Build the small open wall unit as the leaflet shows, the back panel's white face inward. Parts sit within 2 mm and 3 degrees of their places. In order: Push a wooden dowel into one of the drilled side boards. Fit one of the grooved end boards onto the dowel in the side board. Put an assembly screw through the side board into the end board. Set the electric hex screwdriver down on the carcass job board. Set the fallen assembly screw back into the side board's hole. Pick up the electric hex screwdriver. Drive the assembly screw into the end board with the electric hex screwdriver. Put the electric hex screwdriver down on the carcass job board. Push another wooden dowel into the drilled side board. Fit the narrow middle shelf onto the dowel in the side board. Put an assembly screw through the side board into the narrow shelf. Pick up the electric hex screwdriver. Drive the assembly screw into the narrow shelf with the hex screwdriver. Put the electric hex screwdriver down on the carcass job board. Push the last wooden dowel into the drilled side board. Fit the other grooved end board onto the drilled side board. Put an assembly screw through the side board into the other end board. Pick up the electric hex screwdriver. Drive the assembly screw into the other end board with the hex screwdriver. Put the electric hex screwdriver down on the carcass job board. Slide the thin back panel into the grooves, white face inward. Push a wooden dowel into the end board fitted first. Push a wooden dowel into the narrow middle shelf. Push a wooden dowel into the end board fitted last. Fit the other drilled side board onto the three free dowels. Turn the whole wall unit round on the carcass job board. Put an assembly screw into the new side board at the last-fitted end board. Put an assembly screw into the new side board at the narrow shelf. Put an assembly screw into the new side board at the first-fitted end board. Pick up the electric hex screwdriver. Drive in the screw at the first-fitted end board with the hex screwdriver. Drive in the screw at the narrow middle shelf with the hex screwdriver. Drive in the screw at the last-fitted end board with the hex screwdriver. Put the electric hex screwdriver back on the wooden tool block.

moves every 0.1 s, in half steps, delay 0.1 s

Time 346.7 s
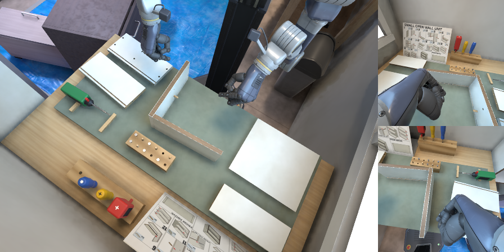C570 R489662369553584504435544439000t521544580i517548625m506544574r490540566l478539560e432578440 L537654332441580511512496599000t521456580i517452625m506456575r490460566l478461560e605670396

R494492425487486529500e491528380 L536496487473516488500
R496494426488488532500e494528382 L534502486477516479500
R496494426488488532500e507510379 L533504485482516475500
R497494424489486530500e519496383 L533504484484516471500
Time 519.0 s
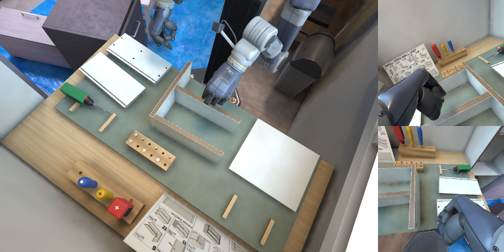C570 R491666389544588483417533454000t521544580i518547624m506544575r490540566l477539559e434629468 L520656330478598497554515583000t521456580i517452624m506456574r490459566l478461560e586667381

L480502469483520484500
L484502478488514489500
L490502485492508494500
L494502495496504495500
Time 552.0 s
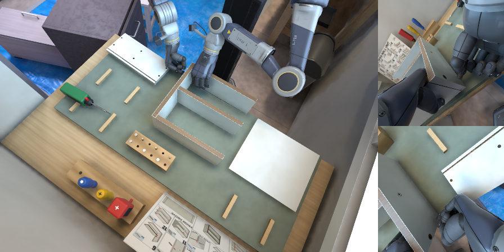C570 R507695380574550455442582496000t521544580i517549625m506543574r490540566l478539560e446643474 L523695371516598492558498582010t506469623i520444625m505444625r487445621l472446609e583644343

R488492505
R479478509
R473458513500502500500e488486498
R469442515e482480500
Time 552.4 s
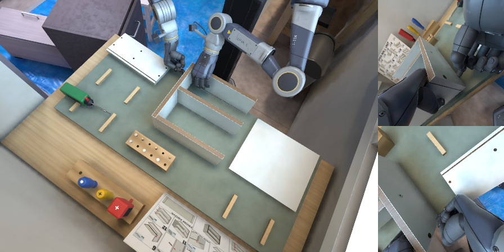C570 R505691381574550455442582496000t521544580i517547624m506543574r490540566l478539560e444640477 L523695371516598492558498582010t506469623i520444625m505444625r487445621l472446609e583644343

R469432515e483478498 L496502500
R475432514501500498500e484482492 L496504500
R481448510 L496508500t513454475l500501500
R486468504 L496510500
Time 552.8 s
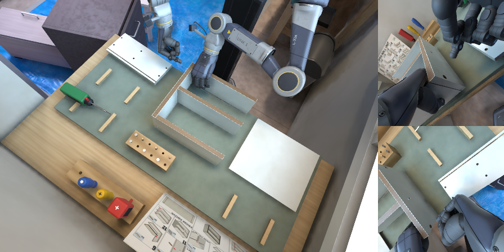C570 R499676385573550454442582497000t521544580i517547624m506543574r490540566l478539560e440634480 L523695371516598491558498582010t506469623i520444625m505444625r487445621l472446609e583644343

R493486501
L496512500
R496504500
hold
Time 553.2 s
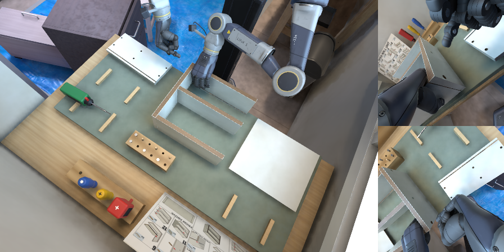C570 R499672385574550454443582497000t521544580i517547624m506543574r490540566l478539560e440633480 L523695371516598491557498582010t505469623i520444625m505444624r487445621l472446609e583644344

hold
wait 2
Rt500500507i499510502
Rt498493528i497528505
Rt495469542i497546502
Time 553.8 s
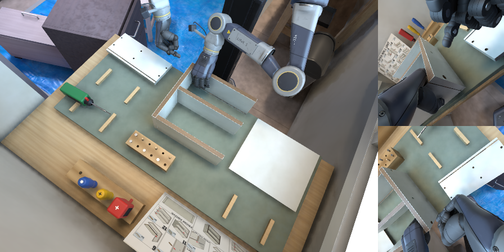C570 R499672385574550454443582497000t521544585i517551626m506543574r490540566l478539560e440633480 L523695371516598491557498582010t505469623i520444625m505444624r487445621l472446609e583644344

Rt495447533i499549497l501500500
Rt496457515
Rt499474500
Rt499489498
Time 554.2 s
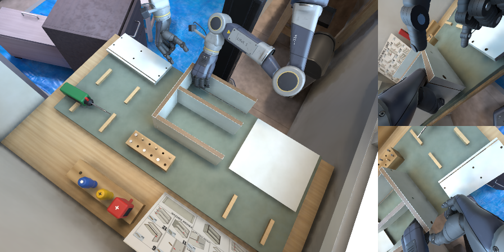C570 R499672385574550454443582497059t516499625i515600625m506543574r490540566l478539560e440633480 L523695371516598491557498582010t505469623i520444625m505444624r487445621l472446609e583644344

hold
hold
R490502493498496504500t500506502i500498501
R486498484499490506500t500512501i499489501
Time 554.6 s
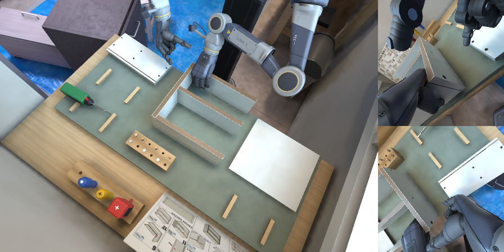C570 R499672385574550454442582497071t515488623i515604624m506543574r490540566l479539560e440633480 L523695371516598491557498582010t505469623i520444625m505444624r487445621l472446609e583644344

R481492472496482512500t500511501i499488501
R476488460494476515500t500510499i500488496
R472486454493474517500t500509494i500490489
R473484452492472519500t500511488i501488483e470470419
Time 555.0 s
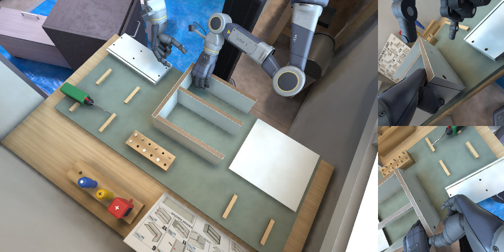C570 R494669377574557465435574483045t515505623i515585621m506543574r490540566l479539560e435629470 L523695371516598491557498582010t505469623i520444625m505444624r487445621l472446609e583644344

R473484452492470520500t501511484i501490487e473464418 Le521486486
R472484451492470520500t501510487i502490493e480466422
R472484451494472520500t501512493i501490498e484466424
R472484449494472520500t501510498i501492500e487466425
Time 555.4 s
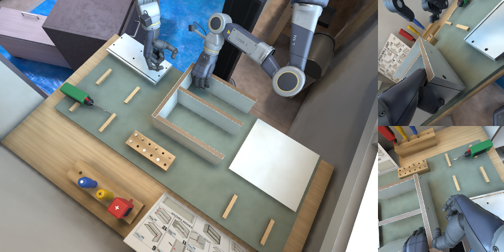C570 R489665367571567478431562463024t516519607i517571608m506543574r490540566l479539560e430622457 L523695371516598491557498582010t505469623i520444625m505444624r487445621l472446609e583644343

R474484450492472520500t501510500e492466430
R473484452492472520500t500503500i500499500e494464434
R473486452492470519500t500498499i501497498m500500499r500500499l500500499e498468436
R474488450492470519500t500497500i500497500m500501500e500466436
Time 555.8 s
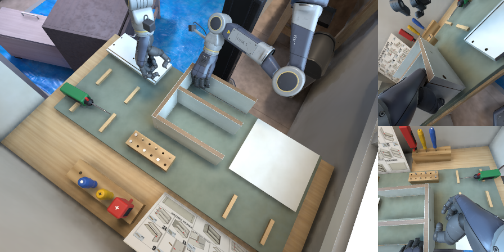C570 R484661356564576490433548444014t517526606i517567607m506543574r490540566l478539560e429615447 L523695371516598491557498582010t505469623i520444625m505444624r487445621l472446609e583644343

R473494452492472520500t500502500
R473500452492472520500m500500501
R473506452492472519500t500501500i500499500
R475512453494472520500t501504498i501494497m500500498r500500499l501500499
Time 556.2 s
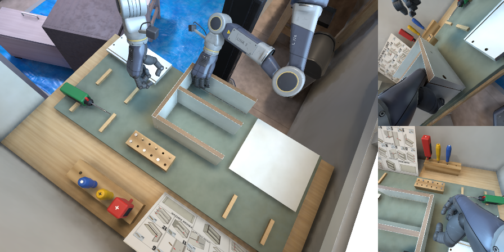C570 R479661346553585498441535427012t517527606i517565608m506543574r490540565l478539559e430611439 L523695371516598491557498582010t505469623i520444625m505444624r487445621l472446609e583644343

R475514453493470521500t501502500i500500499m500501500r500500501l501500500
R475514453492470520500t500503499i500498499m500500499r500501500e515484447 Lt513454474r501506497l499501500
R475514453492472520500t500500501i500503502m500500501r500500501l500500501e515484449
R473514452492472520500i500502501e518488448
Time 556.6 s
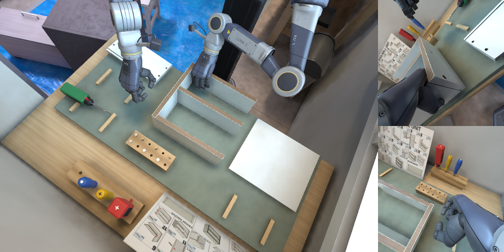C570 R474663335538592503455522413008t517530606i518563607m506544573r490540566l479539559e432609431 L523695371516598491557498582010t505469623i520444625m505444624r488445621l471446609e583644344

R473514452492472520500m500500501e519492451
R475514453492472520500e521494452
R477514454492472519500e523490449
R477514454492470519500e523492451
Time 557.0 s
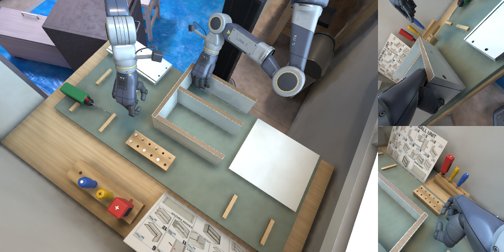C570 R469666325523597505473511404010t518530606i518565608m506544574r490540566l479539560e435608424 L523695371516598491557498582010t505469623i520444625m505444624r488445621l471446609e583644344

R476518456492472520500
R477524458492474519500
R479542462493476517500
R481562467494480515500
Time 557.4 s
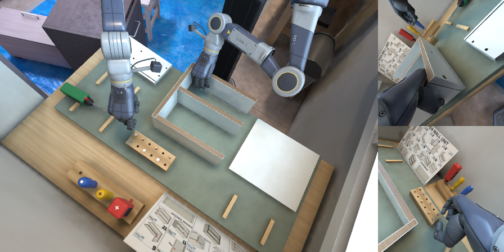C570 R464671316508600502493503400010t518530606i518565608m506544574r490540566l479539560e439611417 L523695371516598491557498582010t505469623i520444625m505444624r488445621l471446609e583644344

R484580474496484512500 Lr501505498l501500500
R488586480496488507500e536532467
R491570486497492505500
R492546494498496504500 Ll500502500
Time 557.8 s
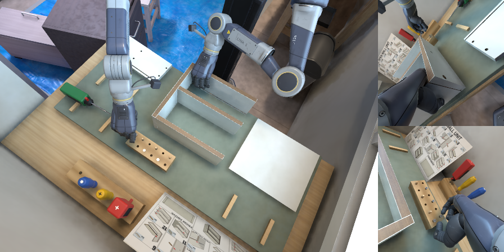C570 R462687311501600501503501400010t518530606i518565608m506544574r490540566l479539560e445619413 L523695371516598492557498582010t505469623i520444625m505444624r488445621l472445609e583644344

R495524497499498502500
hold
Lt513454474i499525487l501500500
hold
hold
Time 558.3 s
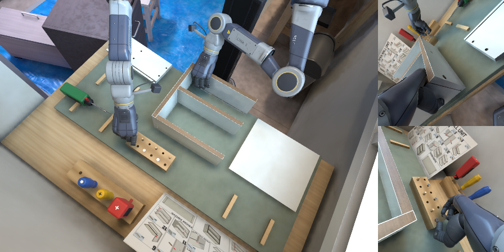C570 R462689311500600500503500400010t518530606i518565608m506544574r490540566l479539560e446620413 L523695371516598491557498582010t505469623i521444625m505444624r488445621l472445610e583644344

hold
Ll500502499
R496506495
hold
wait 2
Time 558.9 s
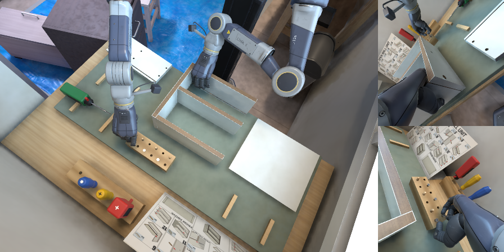C570 R462690310500600500504500400010t518530606i518565608m506544574r490540566l479539560e446620412 L523695371516598492557498582010t505469623i521444625m505444624r488445621l472446609e583644344

R496514500
R495526497
R495534497
R496534498
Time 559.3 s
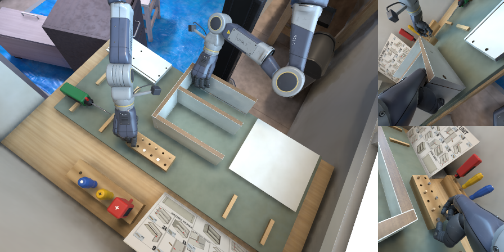C570 R461693310500600500504500400010t518530606i518565608m506544574r490540566l479539560e447622412 L523695371516598491557498582010t505469623i521444625m505444624r488445621l472446609e583644344

R496526498
R496516498
R496514500
Ri499500501
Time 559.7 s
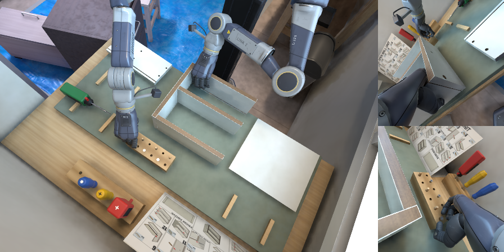C570 R462696310500600500503500400010t518530606i518565607m506544574r490540566l479539560e449624412 L523695371516598491557498582010t505469623i521444625m505444624r488445621l472445609e583644344

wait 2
Rt500505500i500496501
hold
Ri500496501
Ri500496501
